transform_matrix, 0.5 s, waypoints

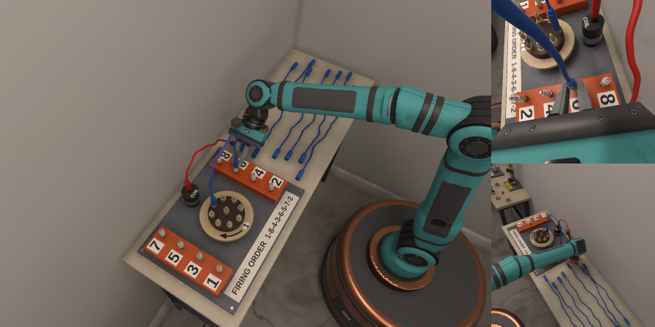R 735 -61 98, 24 60 -76, 93 -36 1, 16. Camera 625 523 1014, 8 -53 -84, -98 -17 2
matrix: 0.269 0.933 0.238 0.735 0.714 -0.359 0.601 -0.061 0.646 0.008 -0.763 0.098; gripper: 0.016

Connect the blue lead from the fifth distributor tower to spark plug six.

matrix: 0.274 0.933 0.232 0.736 0.718 -0.359 0.596 -0.059 0.640 0.004 -0.769 0.080; gripper: 0.000
